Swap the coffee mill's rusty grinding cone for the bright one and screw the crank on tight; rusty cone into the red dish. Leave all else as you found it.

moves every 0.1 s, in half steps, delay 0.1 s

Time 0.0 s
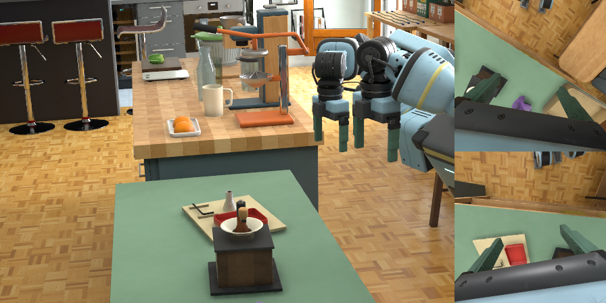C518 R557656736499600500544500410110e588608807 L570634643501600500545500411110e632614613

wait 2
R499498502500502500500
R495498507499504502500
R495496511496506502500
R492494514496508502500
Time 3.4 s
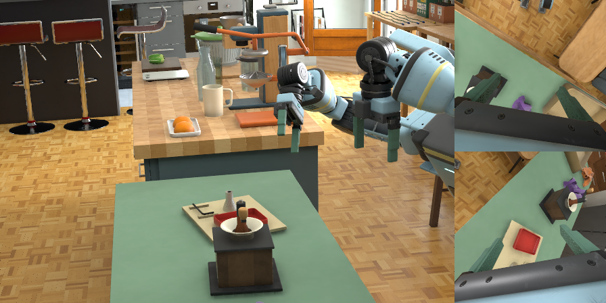C518 R529659753488575434464435433110e584662832 L570634643500600500545500411110e632614613

R493514441503504478500e449498457
R496516443508506474500e452492457
R501518447514510473500e455486453
R503516451518512474500e459480454
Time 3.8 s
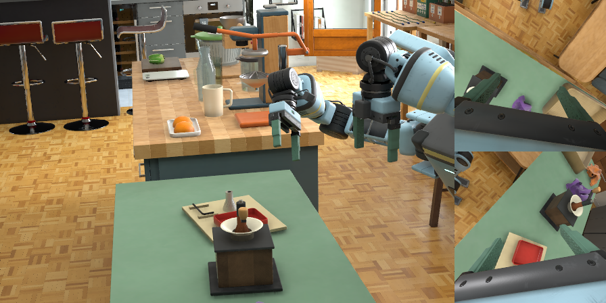C518 R528663740499578438451445432110e573663822 L570634643501600500545499411110e632614614

R503512453520512475500e463474455
R504510459522512479500e466468454
R504506463523512484500e472464456 Le500502500
R504502471525514488500e478460458
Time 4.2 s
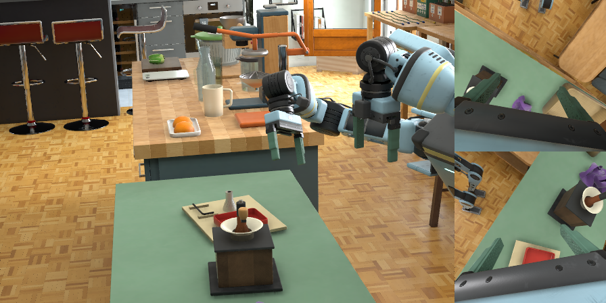C518 R528665731509586450437466430110e565657812 L570634643501600500545500411110e632614613

R503500475526516491500e479458456
R501496478526518494500e486456461
R499496484525518496500e489458463
R498492489524518497500e494456467
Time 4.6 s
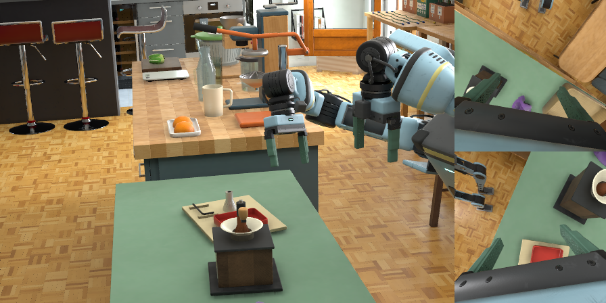C518 R529665725510594467426484434110e560648803 L570635643501600500545499411110e632614613

R500490493524518500500e497454469
R499488494522518503500e500460473
R497488498519518504500e503462478
R496488502518518503500e503464478
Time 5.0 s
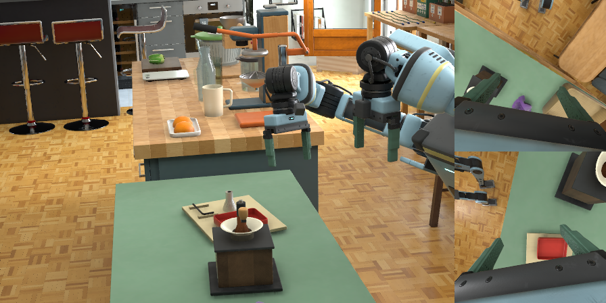C518 R528663724506598483418495443110e560639796 L570634643501600500545500411110e632614613

R496486502517516504500e503468478
R498488503514514505500e504470481
R497488505512512504500e505476486
R497488505509512504500e505480489
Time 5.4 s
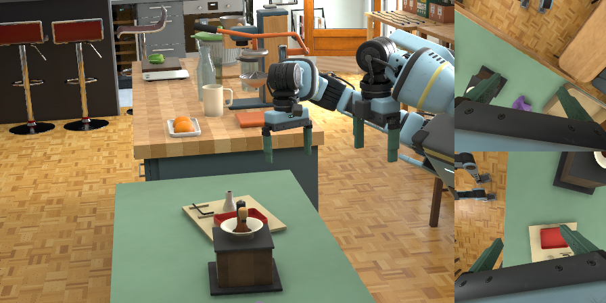C518 R528660724502600494412499453110e561631792 L570634643501600500545500411110e632614613

R498492503508510503500e504484491
R499494502506506502500e503488492
R499496502504504501500
R499498502502502501500
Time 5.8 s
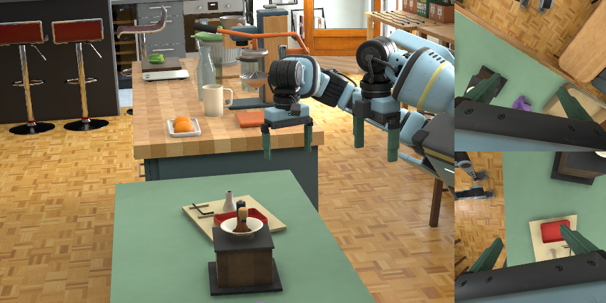C518 R527658725500600500409500459110e562628789 L570634643501600500545500411110e632614613

hold
hold
B501499500
B504495499
B509489498
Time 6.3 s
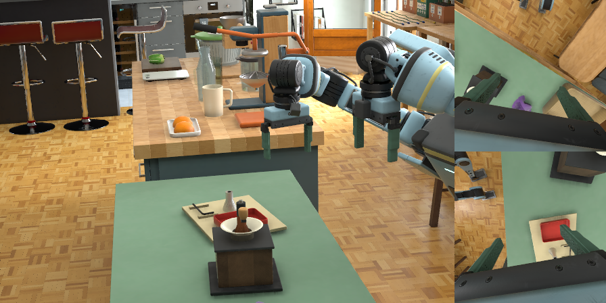C518 R527658725500600500409500459110e561627789 L569634643500600500545500411110e631614613

B514482496
B519477495
B523473494
B526469494
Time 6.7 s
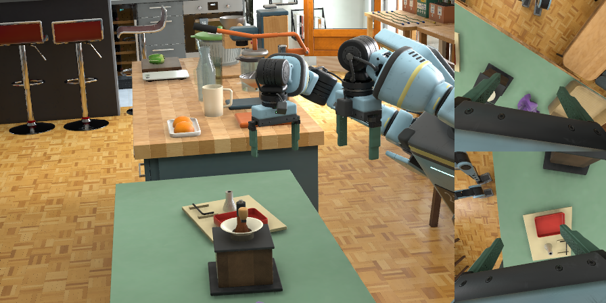C518 R517658732500600500408500460110e554627795 L559634649500600500544500410110e622614618

B527466493
B528465493
B528465493
B528467493
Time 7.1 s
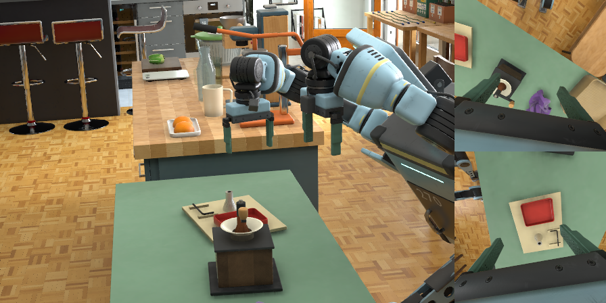C518 R500658743500600500407500462110e539628805 L540634660501600500542500409110e603614627

B526469493
B523472494
B519476495
B516481496
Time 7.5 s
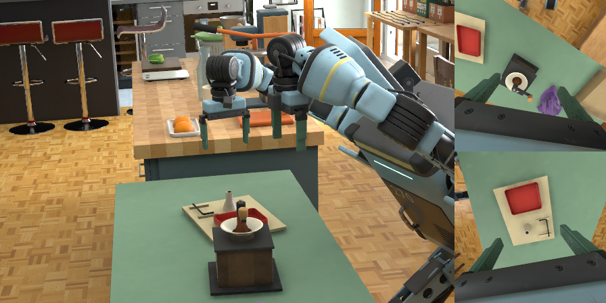C518 R484658754500600500407500464110e524628815 L523634670501600500540499408110e585614636

B511486497
B506492499
hold
hold
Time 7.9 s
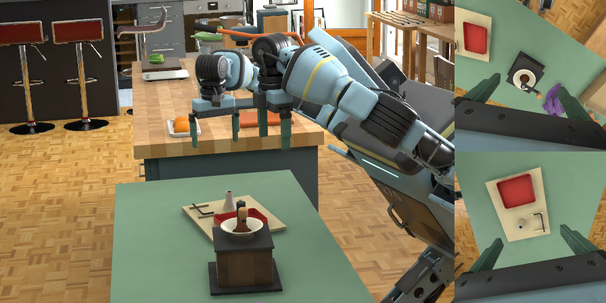C518 R478659758500600500406500465110e517628820 L516634674501600500539499408110e577614640

hold
hold
hold
R487522505503500492460 L501506481500522500460
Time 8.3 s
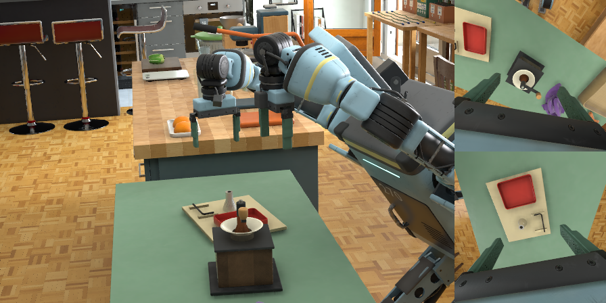C518 R479658758500600500406500465110e518627820 L517634674501600500539500408110e577614640

R474548509507500483460 L504512459500546500460
R458576512511500474460 L504518435500572500460e517516455
R448590515513500468460 L505522420500590500460e524518448
R447594516513500465460 L507522417500596500460e524520448
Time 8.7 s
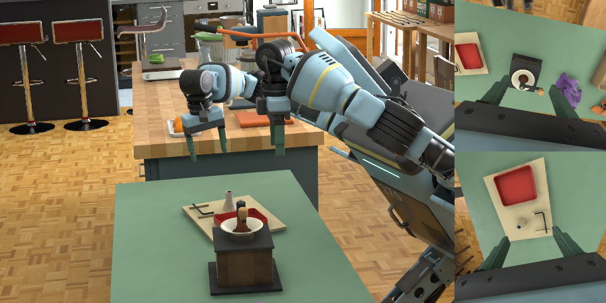C518 R472671760515599506408516465075e514632816 L518637663500600500499500400069e579617634

R448588515513498468472 L508522420500596500468e522522452
R459572513511498474500 L507520434500580500500e516518463
R474550509507500483500e486526444 L503514453500554500500e514512476
R481536509505500489500e494514457 L503508468500540500500e509510484
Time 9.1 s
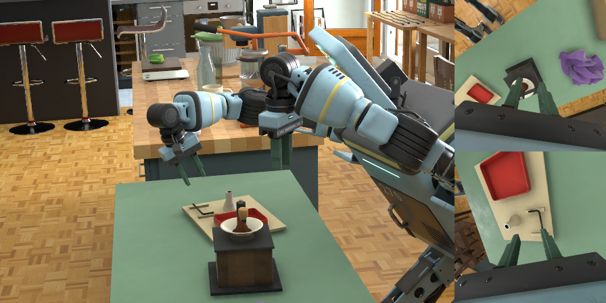C518 R462688763537592514414540467039e507642800 L519642647500600500440501420030e583621624

R483530507504500491500e495516455 L504506473500536500500e509506487
R484532506504500491500e494518447 L502510470500534500500
R485534504504500491500 L502510470499534502500
R492532504503500492500e499512456 L504512456499550502500e511510481
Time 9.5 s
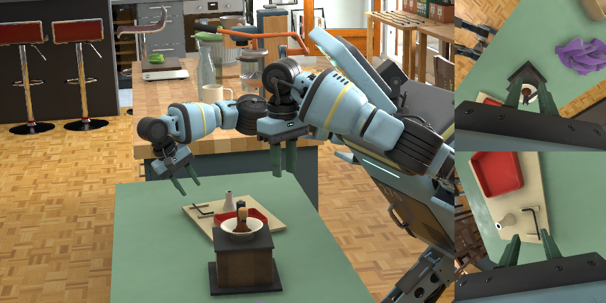C518 R459695765544588517418547469039e505646789 L519644641500600501420501439030e585623621

R504536508 L505516437500574500500e517512475
R510530507 L507522424500588500500e520518472
L506522421499592502500e520520472
R502504501 L506522421497594500500e517522475
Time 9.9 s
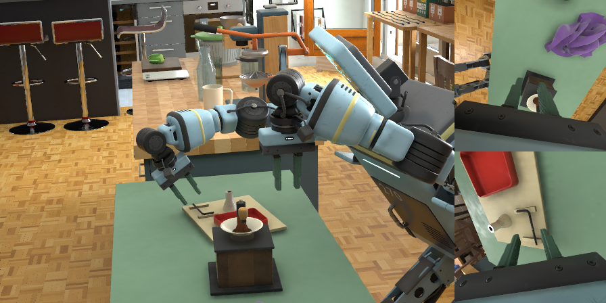C518 R460702767547587518419550469039e505647786 L521648627500600501400500491030e589626615

L508520423497592500500e515518479
L507522424500590500500e513518482
L506520433500580500500e509514487
L504516446499564502500
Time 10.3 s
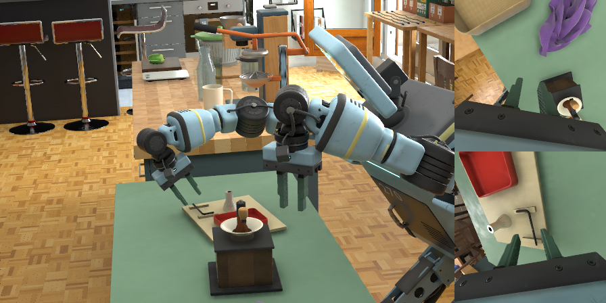C518 R460702767546587518419550469039e505647787 L522652610500600501417500556030e592630611

L501508467499542502500
L502502487
hold
hold
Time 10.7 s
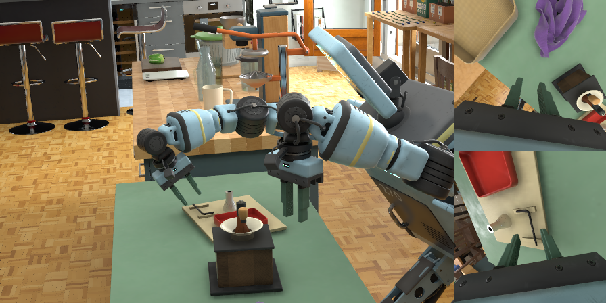C518 R460702767546587518419550469039e505647787 L523654604500600500433500575030e593632609

R500502500501500498473
R503510502
R507518507
R511530512
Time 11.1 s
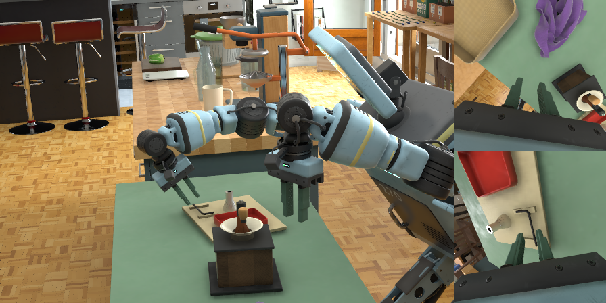C518 R460704767547586518419550469016e505648787 L523654604500600500433500574030e593632609

R512538514
R513536509e500514532
R513526506
R509518504
